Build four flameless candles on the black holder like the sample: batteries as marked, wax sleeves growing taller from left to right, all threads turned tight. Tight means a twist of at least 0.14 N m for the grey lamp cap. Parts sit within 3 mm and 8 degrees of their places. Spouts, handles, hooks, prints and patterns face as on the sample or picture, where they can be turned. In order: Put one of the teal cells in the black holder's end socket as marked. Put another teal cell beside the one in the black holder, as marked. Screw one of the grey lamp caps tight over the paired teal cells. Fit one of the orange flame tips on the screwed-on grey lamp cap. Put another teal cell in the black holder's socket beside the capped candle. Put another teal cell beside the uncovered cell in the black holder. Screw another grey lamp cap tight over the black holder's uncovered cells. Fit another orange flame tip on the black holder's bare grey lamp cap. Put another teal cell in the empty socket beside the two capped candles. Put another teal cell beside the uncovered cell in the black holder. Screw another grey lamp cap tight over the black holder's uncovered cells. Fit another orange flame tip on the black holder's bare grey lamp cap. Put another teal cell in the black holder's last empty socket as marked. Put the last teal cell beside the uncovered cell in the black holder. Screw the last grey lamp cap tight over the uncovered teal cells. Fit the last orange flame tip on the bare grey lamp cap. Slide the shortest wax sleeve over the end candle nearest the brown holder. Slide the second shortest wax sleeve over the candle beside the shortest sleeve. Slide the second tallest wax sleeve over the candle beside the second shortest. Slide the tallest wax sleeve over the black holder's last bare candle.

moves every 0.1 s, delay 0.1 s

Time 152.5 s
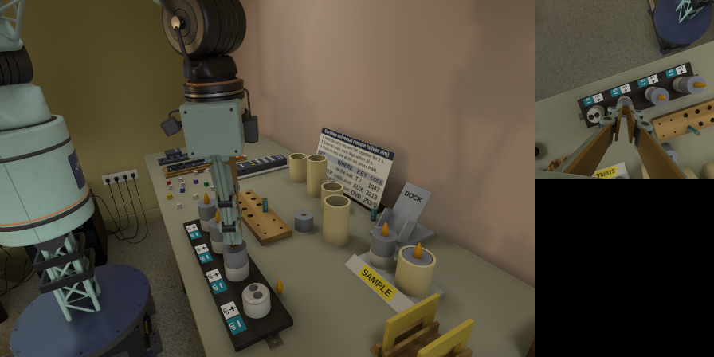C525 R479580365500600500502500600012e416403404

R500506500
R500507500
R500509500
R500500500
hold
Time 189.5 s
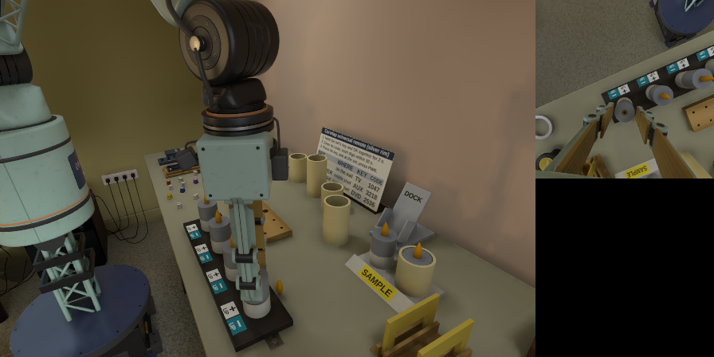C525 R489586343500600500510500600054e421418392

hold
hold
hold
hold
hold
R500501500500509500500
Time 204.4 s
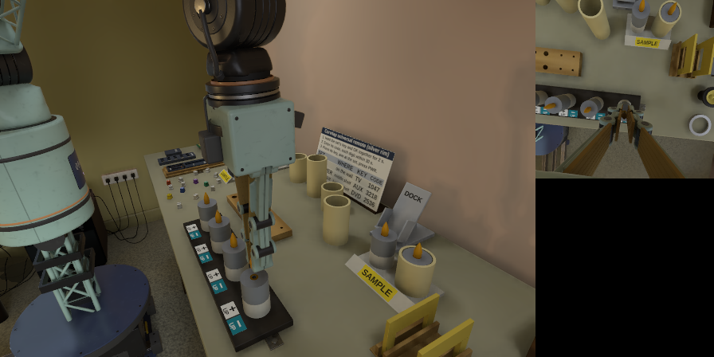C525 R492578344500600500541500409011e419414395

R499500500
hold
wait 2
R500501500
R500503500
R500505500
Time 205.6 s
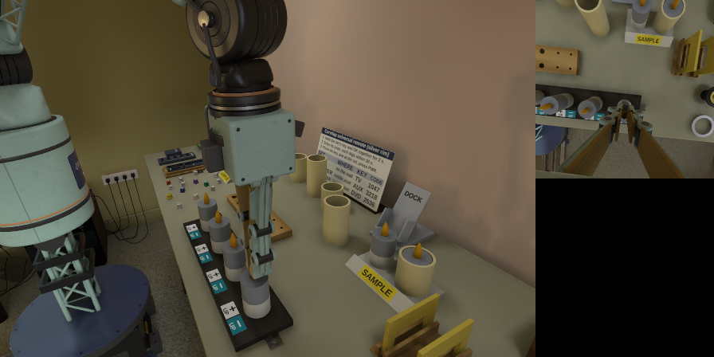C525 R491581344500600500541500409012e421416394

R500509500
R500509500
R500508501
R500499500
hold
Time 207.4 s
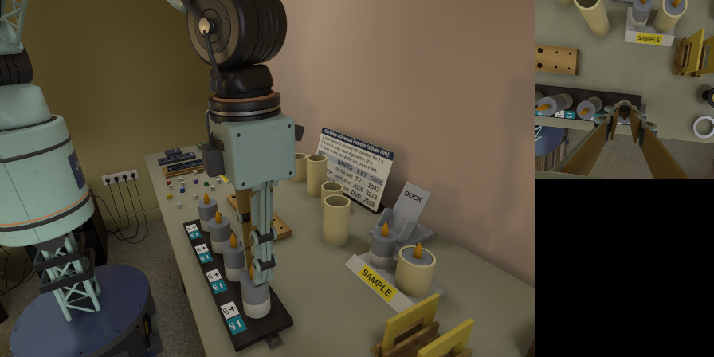C525 R491582344500600500541500409025e421417394

R501483501500499500540
R503470506500497500540
R507463513500494500540
R514469527500493500540
R521483539500493500533
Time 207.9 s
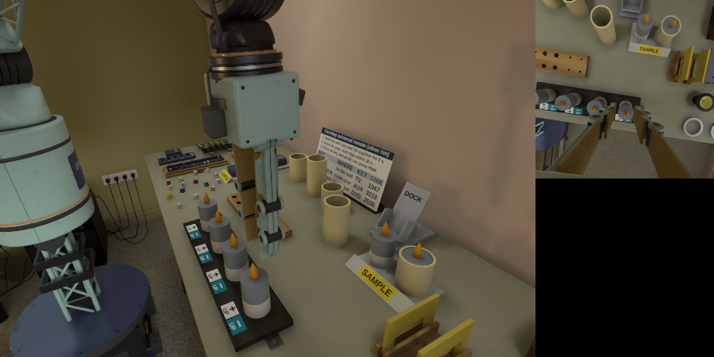C525 R494568348501600500546499411051e418409398

R525497547500493501500
R525502548501493501500
R526506547501493500500
R525508547501493500500
R525507548501493500500
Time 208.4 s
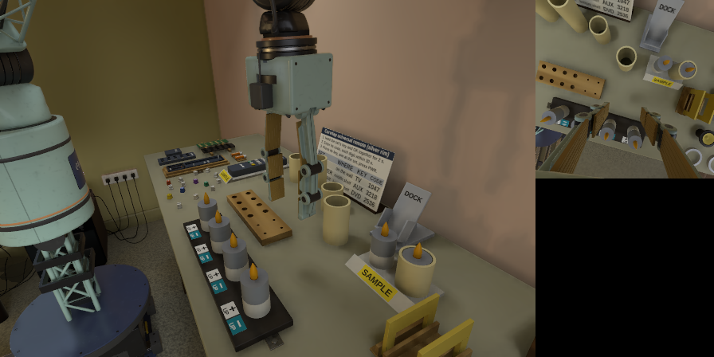C525 R508567373500600499558500418077e425407413

R526507547501493499500
R526507547501493499500
R525507547501493499500
R525508547501493499500
R525508547501492499500
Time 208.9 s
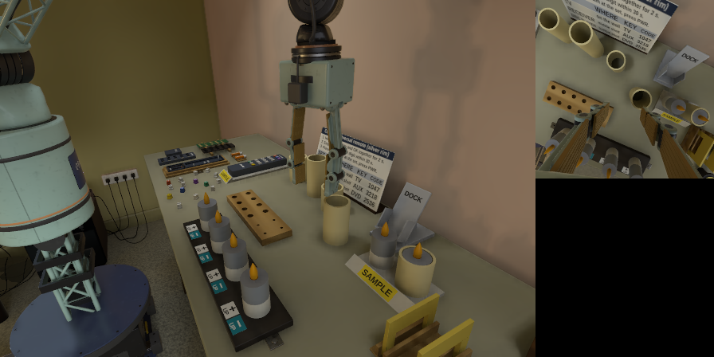C525 R522571399499600499568500427077e435412428

R525508547501492499500
R524510546501493499500
R521512540501493499500
R517514531501493499500
R511514518501495499500
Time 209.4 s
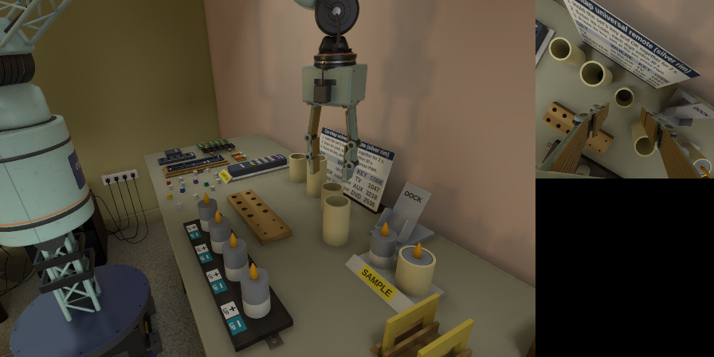C525 R535576421499600499577500436077e444419443

R505511509501496499500
R501505502
hold
hold
R500500500
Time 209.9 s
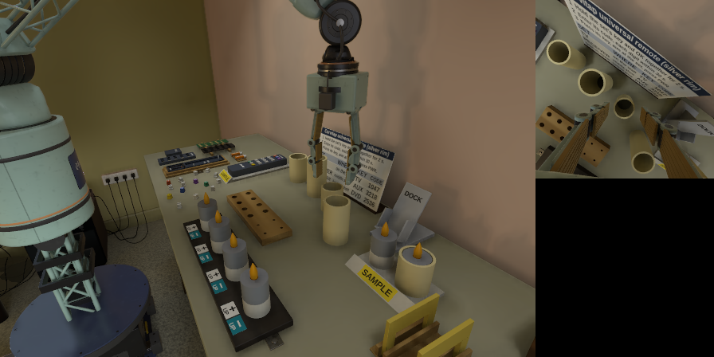C525 R538580426500600500581500442077e447423445

hold
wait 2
R500506500
R500514500
R500522500
R500524500
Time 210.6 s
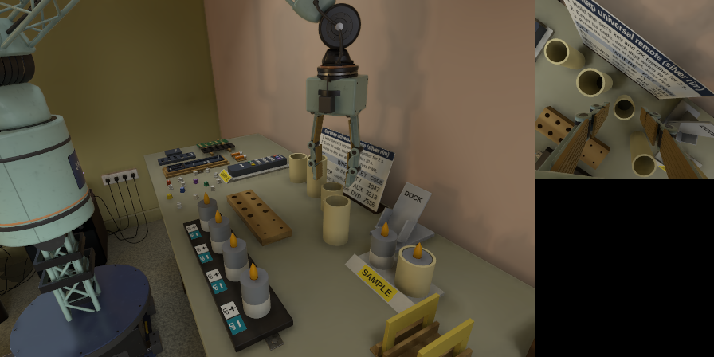C525 R538583427500600500581500441077e448425445

R500519500
R500512500
R500505500
hold
hold
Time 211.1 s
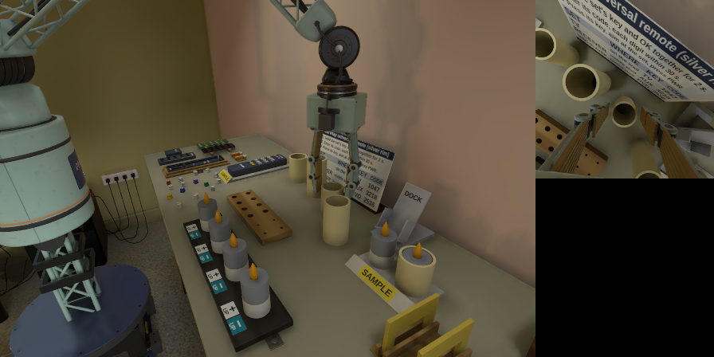C525 R538592427500600500581500441077e451430444

R500499500500500500478
hold
hold
hold
hold
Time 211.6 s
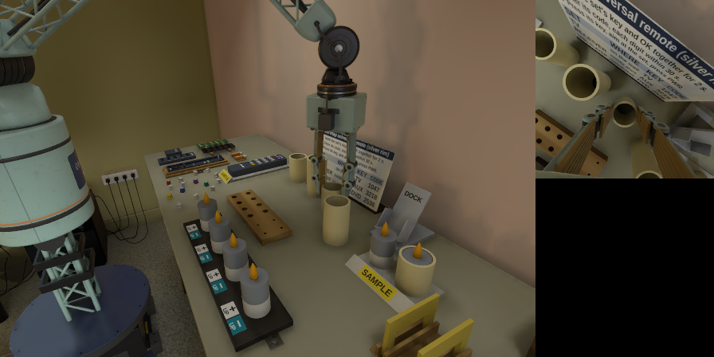C525 R538592427500600500581500441057e450430444

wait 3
R497493499
R492485498
R478477494
R464475490
R454473488
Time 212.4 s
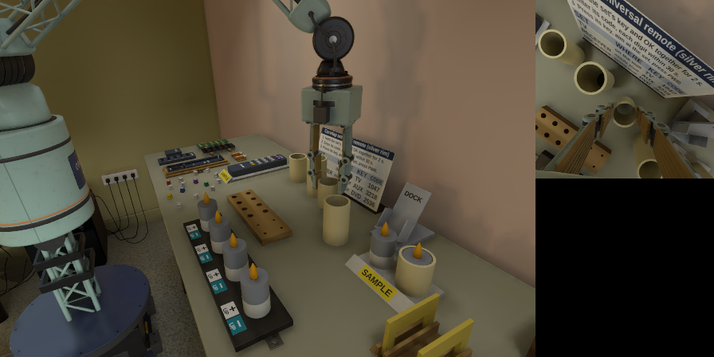C525 R533586425500600500581500441057e447423444

R451474488
R450475487
R450475487
R451476486
R451477486
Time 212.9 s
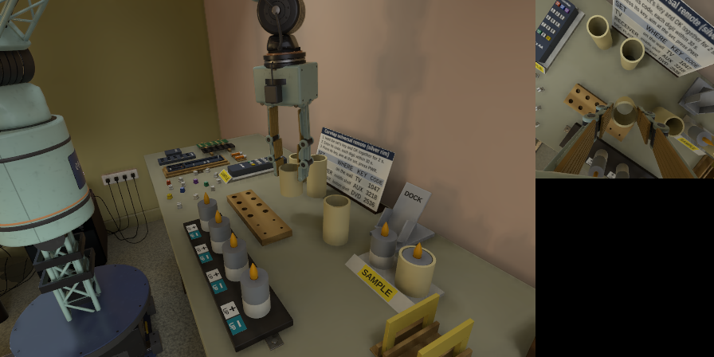C525 R507572419502600500581498441057e429400440

R450476487
R450476487
R450477487
R450481486
R450492486
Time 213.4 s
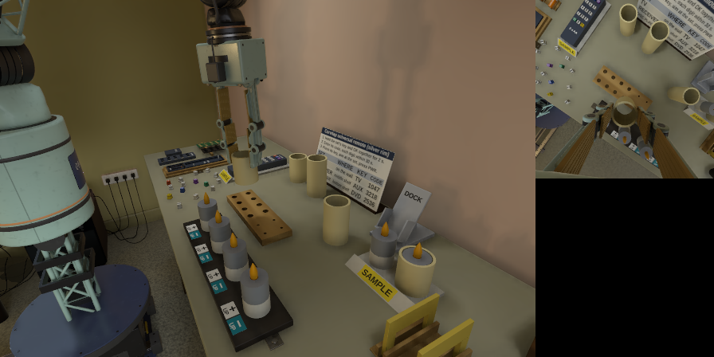C525 R480559413502600500581498441057e410381437

R452507487
R466523491
R482532495
R493529498
R497518499
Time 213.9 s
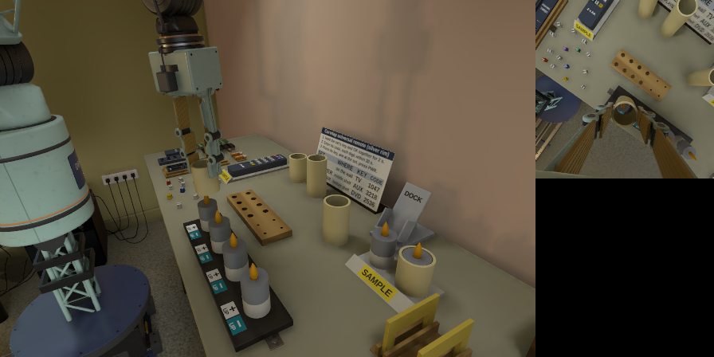C525 R459565408501600500581499441057e404378431

R499507500
hold
hold
hold
R500502500
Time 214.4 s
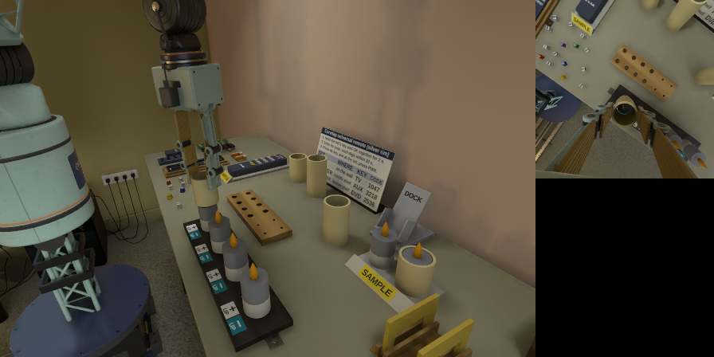C525 R458570408500600500581500441057e407382430

R500505500
R500510500
R500514500
R500520500
R500524500
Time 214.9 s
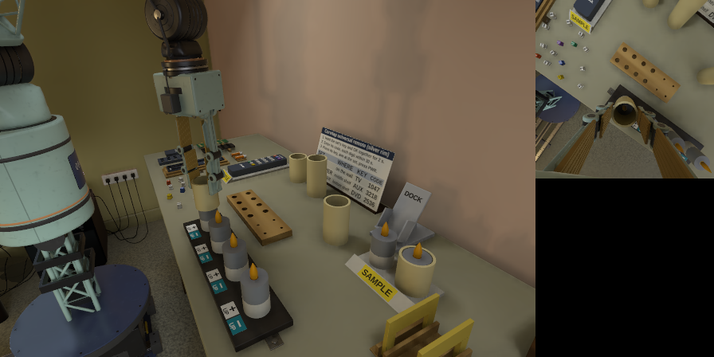C525 R458574408500600500581500441057e410384429

R500526500
R500525500
R500519500
R500511500
R500504500
